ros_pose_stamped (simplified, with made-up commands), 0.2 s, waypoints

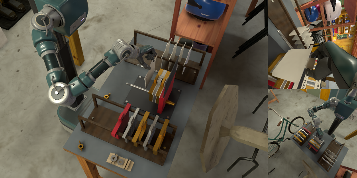R 541 19 1087, 57 10 -82, -13 99 4, 23, tips 15 20 124, 15 72 126, 6 43 70, -10 41 63, -21 39 57. Base. Camera 878 -735 2048, -28 49 -82, 86 50 0
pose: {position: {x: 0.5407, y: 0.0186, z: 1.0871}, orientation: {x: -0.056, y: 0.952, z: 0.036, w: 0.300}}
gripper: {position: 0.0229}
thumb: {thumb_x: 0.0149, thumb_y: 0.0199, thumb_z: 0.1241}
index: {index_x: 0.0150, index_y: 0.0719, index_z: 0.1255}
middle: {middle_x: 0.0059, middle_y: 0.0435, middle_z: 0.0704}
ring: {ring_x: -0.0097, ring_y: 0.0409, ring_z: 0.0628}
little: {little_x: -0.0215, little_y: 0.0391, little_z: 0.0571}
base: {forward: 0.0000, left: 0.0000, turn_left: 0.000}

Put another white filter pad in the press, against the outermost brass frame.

pose: {position: {x: 0.5461, y: 0.0191, z: 1.0492}, orientation: {x: -0.056, y: 0.952, z: 0.036, w: 0.300}}
gripper: {position: 0.0080}
thumb: {thumb_x: 0.0150, thumb_y: 0.0227, thumb_z: 0.1242}
index: {index_x: 0.0152, index_y: 0.0694, index_z: 0.1247}
middle: {middle_x: 0.0058, middle_y: 0.0435, middle_z: 0.0704}
ring: {ring_x: -0.0098, ring_y: 0.0411, ring_z: 0.0628}
little: {little_x: -0.0211, little_y: 0.0391, little_z: 0.0574}
